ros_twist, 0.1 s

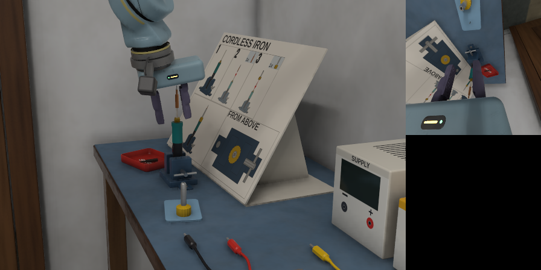R 457 354 159, 18 11 -98, -98 13 -17, 34. Camera 258 -509 359, 29 92 -26, 95 -30 0

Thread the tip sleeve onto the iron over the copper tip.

twist: {linear: {x: -0.007, y: -0.163, z: -0.163}, angular: {x: -0.44, y: 0.38, z: 1.39}}
gripper: {position: 0.037}
